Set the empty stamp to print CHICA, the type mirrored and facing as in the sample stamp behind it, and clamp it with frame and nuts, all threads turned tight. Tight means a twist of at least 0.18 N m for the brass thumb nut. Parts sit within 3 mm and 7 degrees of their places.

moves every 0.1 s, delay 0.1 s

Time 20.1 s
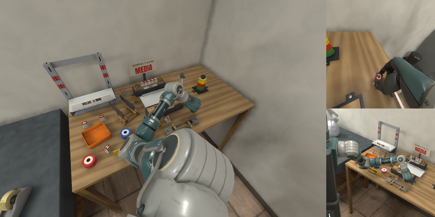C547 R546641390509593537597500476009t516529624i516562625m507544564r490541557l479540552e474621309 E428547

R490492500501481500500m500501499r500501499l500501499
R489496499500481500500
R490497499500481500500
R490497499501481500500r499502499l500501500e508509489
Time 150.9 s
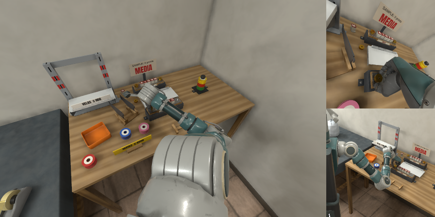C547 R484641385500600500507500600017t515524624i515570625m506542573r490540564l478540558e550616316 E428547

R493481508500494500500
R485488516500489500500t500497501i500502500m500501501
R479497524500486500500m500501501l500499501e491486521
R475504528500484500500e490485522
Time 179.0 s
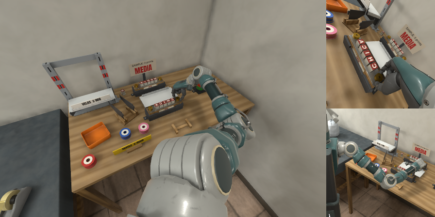C547 R524642407500600500404500529012t515528624i515568625m506543571r490540563l479539557e562599322 E428547

Rt501514497i502487497m500500497r500501498l500501498
Rm500500497r500500497l501500497
R499499499500501500500t501513497i502488497m500500497r500500497l501501498
R499499499500502500500t501513496m500500497r500500497l501501498
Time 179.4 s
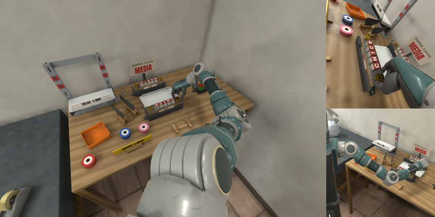C547 R524642407500600500403500525009t515530624i516565625m506543569r490541562l479539555e562598323 E428547

R500499499500517500500m500500497l500500498
R500500499499538499500m500500497r500501497l500500498
R500500498499551500500e506525469
R500500498500553500500m500501498r500501498l500501498e495531472
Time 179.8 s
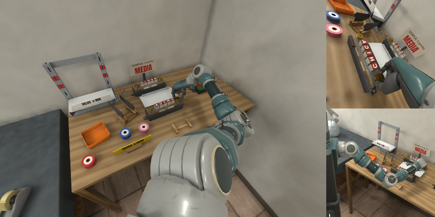C547 R524642407500600499425501566009t515531624i516566625m506543565r490542558l479540553e565604314 E428547

R500500499500553500500
R500500500499553499500m500501498r499501498e484522490
R500500499499554499500
R500500499499555499500
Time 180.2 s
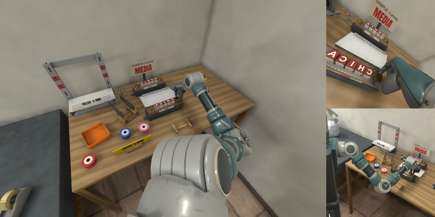C547 R525642406500600499493501600009t515531624i516565625m506545563r490542556l478541551e559615309 E428547

R500500499500544499500t501507498i500494498
R500500500500523499500t499500500i500499500m500500501r501500501
Rt500499500i500501500
Rt501499500i501502500
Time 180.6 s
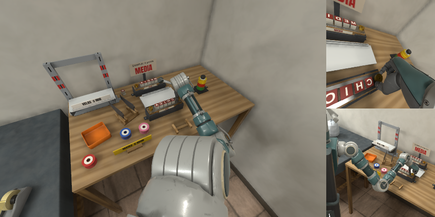C547 R525642407500600500533500594011t514529624i516566625m506545563r490542557l478541551e552619311 E428547

R501500499500487500500i500502500
R500500499500466500500
R500499499500451500500i500499500
R501498500501446501500
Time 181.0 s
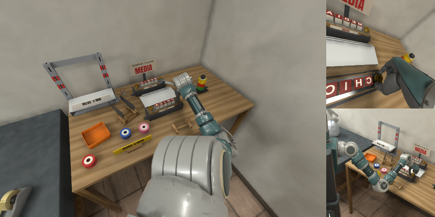C547 R525643406501600499492501600013t515528624i516568625m506545564r491542557l479541551e559615309 E428547

R500498500501446501500
R499498500501447501500
R498498500501446501500i500498500
R498499499501445501500
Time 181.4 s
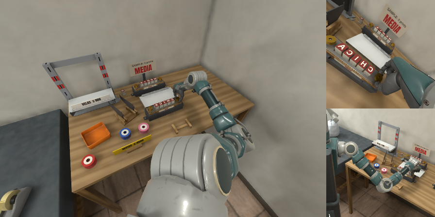C547 R525643407501600499430501572013t515528624i516567625m506545564r491542557l479541551e564604315 E428547

R498498499501453502500i499501500m500499511r499498509l500498508
R499498499501473501500t501504499i500496499m500499510
R499499498501491500500t501510498i501491498m500500505r499499504l500499504
Rt501514496i501487496m500500497r500500497l501501498
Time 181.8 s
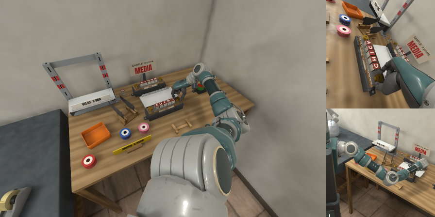C547 R524642407500600500403500525011t515529624i516566625m506543573r490540565l478539558e561599323 E428547

Rm500500497r500500497
Rt502513497i502488497m500500497r500500497l501501498
R500499499500509500500i502488497m500500497r500500497l500501498
R500499499499530500500m500500497l500500498
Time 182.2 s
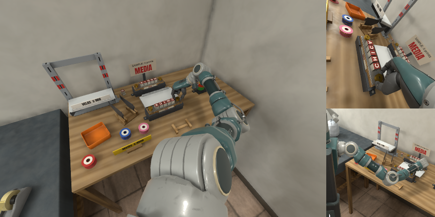C547 R524642406500600500405500530009t515530624i516565625m507544568r490541560l479540555e562600322 E428547

R500500499499547500500m500500497r500501497l500500498
R500500499500552500500
R500500499500552500500m500500497r500501498l500501498e501519478
R500500499499552500500
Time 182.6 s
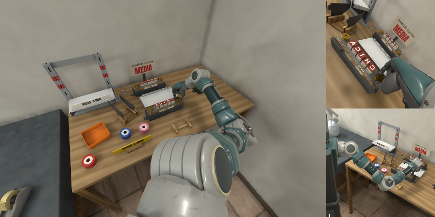C547 R525642407500600500440500580009t515530624i516565625m507544565r490541558l478540553e565607311 E428547

R500500499499553499500
R500500499499554499500m500501499r500501499l500501499
R500500499500552499500
R500499500500534499500
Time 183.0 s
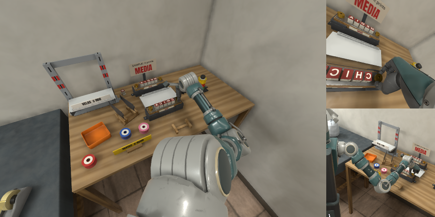C547 R525642406499600499513501599009t515530624i516565625m507544563r490542557l478542551e557615311 E428547

hold
R501500500500502500500
hold
Rt501510497i501492498
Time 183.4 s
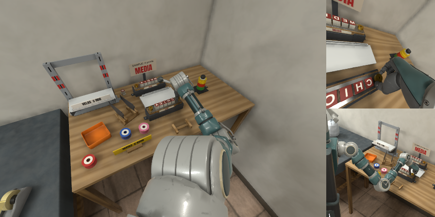C547 R525642407499600500533500594010t515530624i516565625m507545563r490542556l478542551e555616312 E428547

Rt500503499i500497499
R500500499t500499500i500501500
Rt500499500i500502500
R500500499500496500500t500499500i500502500
R500500499500477500500t500499500
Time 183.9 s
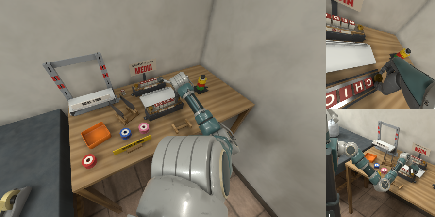C547 R525642407500600500531500595013t515528624i515567625m507545563r490542556l478542551e555616311 E428547

R500499499501457500500
R500499499501448500500i500499500
R500498499501446501500
R499498500501447501500
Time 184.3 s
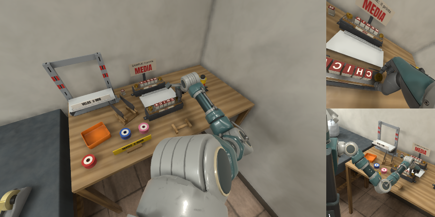C547 R525643407501600499463501593014t515527624i515568625m507545563r490542556l478542551e565608310 E428547

R498498500501449501500e501481520
R498498500501448501500i501497500
R498498499501446502500t500501500i500501500m500499505r500499505l501498504
R498498499501460501500t500505500m500499512r500498510l501497509
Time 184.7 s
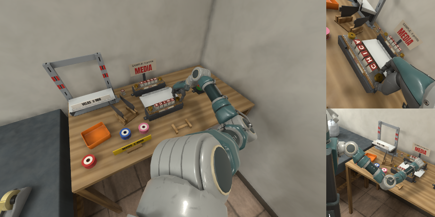C547 R524643407500600499406500533013t515527624i515568625m507544566r490541559l478541553e564600320 E428547

R498498499501481501500
Rt500501500
Rt500504498i500495499m500501501r500500501l500500501
Rt501509497i501490498m500500497r500500497l500500498
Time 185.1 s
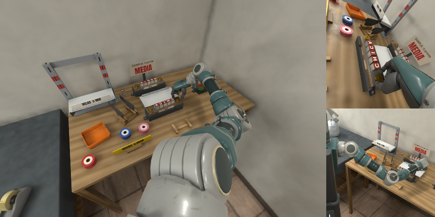C547 R524642407499600500403500525011t515530624i515567625m507544574r490540566l479539560e562598324 E428547

R499500499500502499500t501513496i501486497l501500497
R500500499500517499500i502488497m500500497r500500497
R501500499500537500500t501513496m500500497r500500497l501501497
R501500498500549500500t501514496m500500497r500500497e509522470
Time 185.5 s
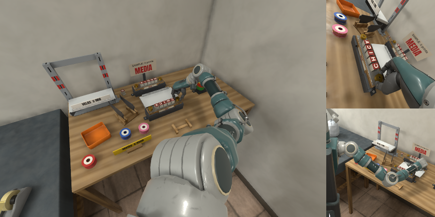C547 R525642407500600500418500557009t515531624i516566625m507544570r490540562l479539556e565601318 E428547

R500500499499552500500m500500497r500500497l500500498e498527474
R499500499499553500500t502512497i501488497m500500497r500500497l500500498
R500500499499554500500e486522489
R500500499499554499500m500500497r500501497l500501498
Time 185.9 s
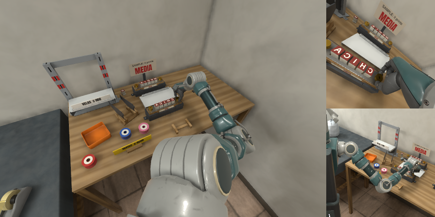C547 R525642407499600499472500596009t515531624i516566625m507544566r490540559l479540554e563611309 E428547

R500500499499555499500
R500500500500546499500t501507498i501493498m500500499r500500499
R501500500500525499500t500501500i500499500m500500501r500499501l500499501
Rt500499500i500501500m500500502
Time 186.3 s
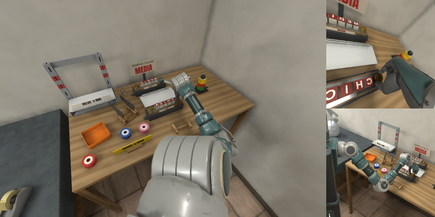C547 R525642407499600500532500595010t515530624i516566625m507544565r491540558l479540552e553617311 E428547

R501500499t500499500i500502500r500500501
R500500499500489500500i500502500
R500500499500468500500
R500499499501452500500i500499500
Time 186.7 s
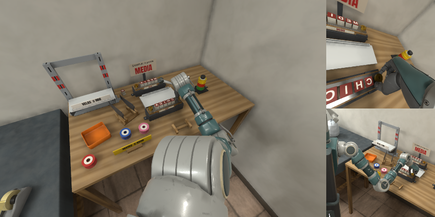C547 R525643406500600499513501599013t515528624i516568625m507544566r491540559l478539553e557616310 E428547

R501498500501446501500
R500498500501446501500i500498500
R499498500502447501500i500497500
R498498500502446501500
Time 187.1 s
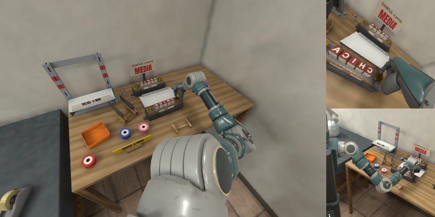C547 R525643407501600499432501573012t515528624i516568625m507544566r491540559l478539553e565606312 E428547

R498498499501445501500
R498498499501451501500m499500508r499500508l500500506
R498498499501471501500t501506499i501493499m499500507r499500507
R499499499500490501500t501511497i501489497m500500502r500501502l501501502
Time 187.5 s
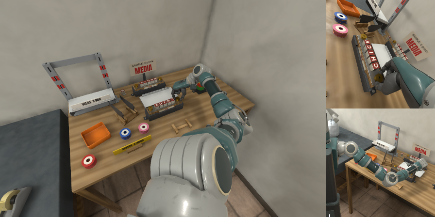C547 R524643406500600500403500526010t515529624i516565625m506543573r490540565l478539559e562598323 E428547

R500499498t501514496i501487496m500500497r500500497l501501497
Rr500500497l501501497
Rt501513496i502487496m500500497r500500497l500500498
R499499499500508500500m500500497r500500497l500500498
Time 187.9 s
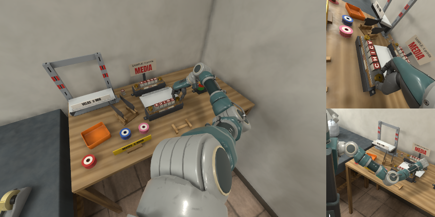C547 R524643406500600499404500526009t515530624i515565625m506543569r490540561l479540555e561598323 E428547

R500499499500528499500m500500497
R500499498500546499500m500500497r500501497l500501498e511520471
R500499498500553500500e500530470
R500500499500553500500m500501497r500501498l500501498e491530477
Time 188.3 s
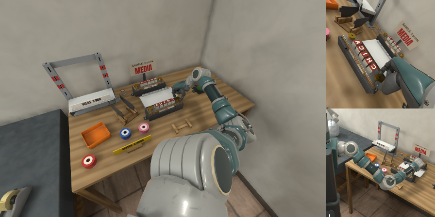C547 R524642407500600500439500579009t514530624i516565625m506543565r490541558l478541553e564606313 E428547

R500500499499553500500
R500500499499553500500r500501499l500501498
R500500499499555499500
R500499499499552499500t502510498i501490498
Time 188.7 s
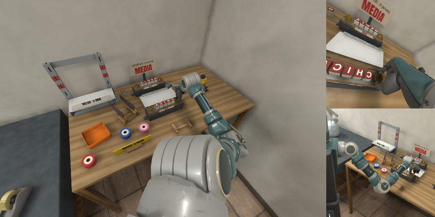C547 R525642406499600499513501599009t514530624i516565625m506544563r490542557l478542551e557616309 E428547

R500499499500534499500t500503499i500497499l500500501
R500499500500514499500t500499500i500501500r500499500l500499501
R500500499500502499500t500499500i500502500
R501499499500495500500
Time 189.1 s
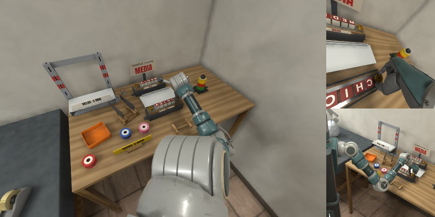C547 R525642406500600500533500595012t514528624i516567625m506544563r490541557l478541552e552618311 E428547

R500500499500476500500
R500500500500456500500
R501499500501446501500
R501499500501445501500i500499500
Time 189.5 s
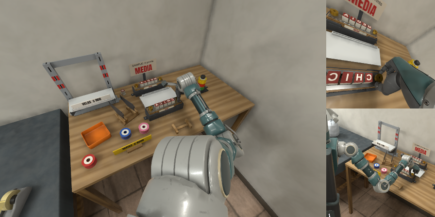C547 R525643407500600499481501598013t514528624i515568625m506544563r490541557l478541552e561613309 E428547

R499499500501445501500
R498498499501446501500e502479522
R499498499501446502500
R498498499501447502500t501501500i500499500m500499511r500499509l501498508
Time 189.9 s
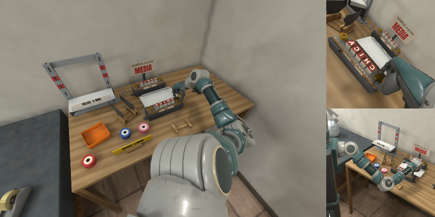C547 R525643407500600499411501546013t514528624i515568625m506544563r490541557l478541552e563604317 E428547

R498498499502464501500t501502500i500496499
R499498499501485500500t502508498i501491498m500500507r500500505l501499505
Rt502513497i502487497m500501498r500501498l500501498
Rt501513496i502487496m500500497r500500497l501500497
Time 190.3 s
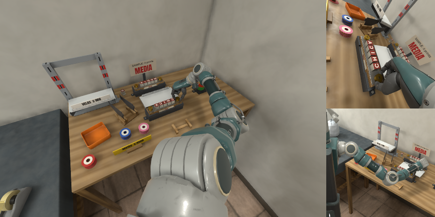C547 R524642406500600500403500525009t515530624i516565625m507544571r490541563l479540557e561599323 E428547

R499499499500501500500t501513496m500500497r500500497l501501498
R499499499500504500500i502487496m500500497r499500497l501501498
R500500499500521500500m500500497l500500498
R500500499500541499500m500500497r500500497l500500498
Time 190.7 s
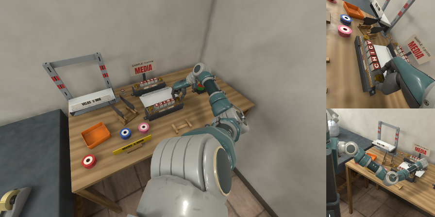C547 R524643406500600499407500537009t515530624i516564625m507544568r490541560l479540555e562601320 E428547

R501499498500551499500
R501500498500552500500t502513497m500500497r500501498l500501498
R500500499499552500500
R500500499499553500500e486521492
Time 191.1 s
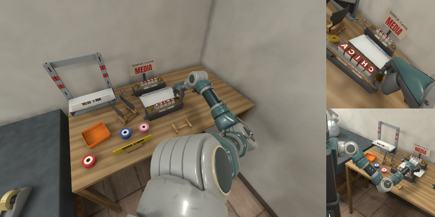C547 R525642407500600499466501594009t515530624i516565625m507544564r490541557l478541552e565608310 E428547

R500500499500554500500m500501498r500501499l500501498
R500500499500555499500
R500500499500542499500
R500499500500520499500m500501500r499501499
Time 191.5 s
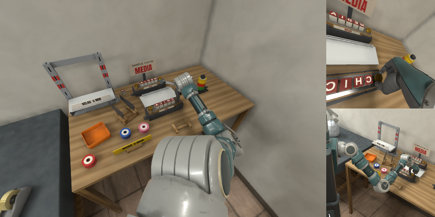C547 R525642406500600500529500596010t514530624i516565625m507545563r490542557l478542551e555617311 E428547

hold
hold
Rt503513496i501489497
R500500499500500500500t501507499i500495499
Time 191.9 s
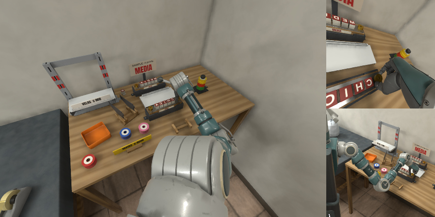C547 R525642407500600500533500595010t515529624i516564625m507545563r489543556l478542550e554617312 E428547

R500500499500501500500t499500500i500501500
Rt499499500
R500500499500496500500t500499500i500502500
R500500499500476500500t500499500
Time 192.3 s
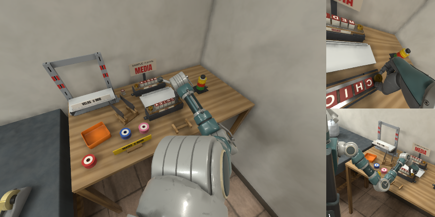C547 R525642406500600500527500596013t514527625i516566625m507545563r489543556l478542550e554617311 E428547

R500500499500456501500
R501499499501448501500
R500498500501447501500
R499498500501447501500
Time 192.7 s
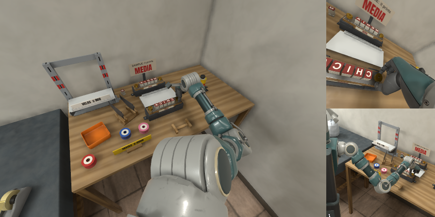C547 R525643407500600499463501593015t514527625i516568625m507545563r489543556l478542550e564609310 E428547

R498498500502448501500i501498500
R498498500502447501500
R498499499501446501500t501502500i500501500m500499505r500498505l501498504
R498498499501461501500t501506500i499501500m500498511r501498510l501497509
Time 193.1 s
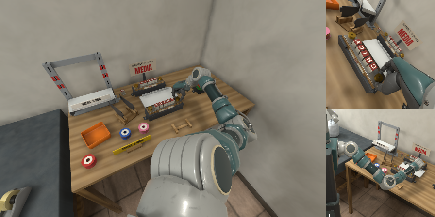C547 R524643407500600499409501540014t514527625i516568625m507545564r489542557l478541551e564600320 E428547

R499498499501482501500
R500499498500495500500t500502499i499499500
Rt500505498i500494499m500500501r500500501l500500501
R499499499500501500500t501510497i501489498m500500497r500500497l500500498
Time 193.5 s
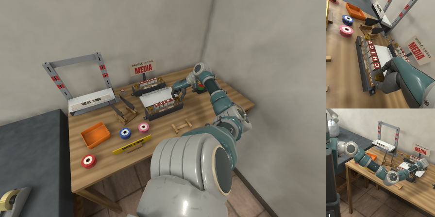C547 R524642406500600500403500525010t515530624i515568625m507543573r490541566l479539559e562598324 E428547

R499499500500502500500t502513496i502486496l501500497
R499499499500516499500m500500497
R500500499500537499500t501514496m500500497r500500497l501501497
R500500498500549500500m500500497e508523469
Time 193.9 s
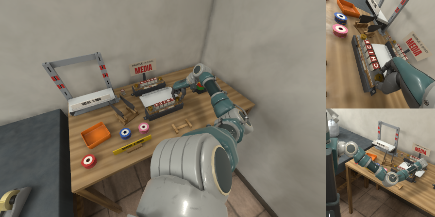C547 R524642406500600499413501549008t515531624i516566625m507543570r490540562l479539556e565601318 E428547

R500500499500552500500m500500497r500500497l500500498e497528473
R500500500499553500500m500500497r500500497l500500498
R500500500499554500500e485522489
R500500499500554499500m500500497r499501497l500501498
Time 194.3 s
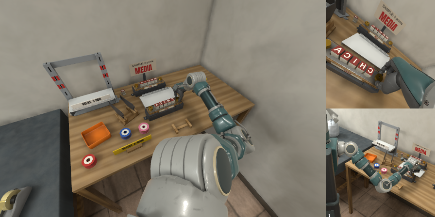C547 R525643407500600499472501596008t515531624i516566625m507543566r491540559l479540553e562612309 E428547

R500500499500555499500
R500499499500546499500t501508498i501493498m500500499r500500499
R501499500500525499500t500501500i500499500m500500501r501499501l500499501
Rt500499500i500501500m500500502
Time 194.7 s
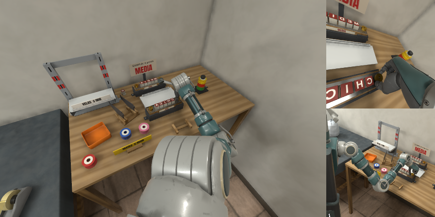C547 R525643406500600500533500594010t514530624i516566625m507543565r491540558l479540552e553618311 E428547

Rt501499500i500502500r500500501
R501500499500489500500
R500500499500468500500
R500500499500452500500i500499500
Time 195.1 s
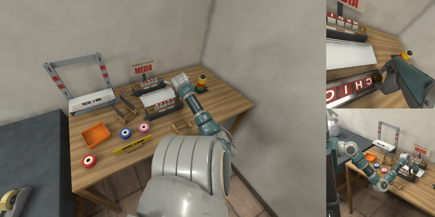C547 R525643406500600499513501599012t515528624i516568625m507543566r491540558l479539553e556616309 E428547

R500499500501447501500i500498500
R500498500501446501500t499501499i500497500
R499498500501446501500
R498498499501446501500i500496500
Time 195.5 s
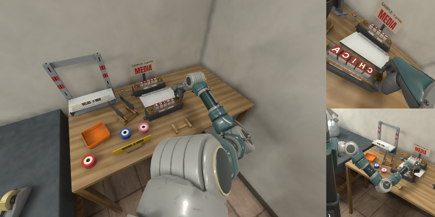C547 R525643407501600499431501573012t515529624i515567625m507543566r491540558l479539553e565606312 E428547

R498498499501446502500
R498498499501451502500t501502500m499500508r499500507l500500506
R498498499501470501500t501507499i501492498m499500506r499500506l500500505
R499499499t502512497i502488496m500501501r500501501l500501501
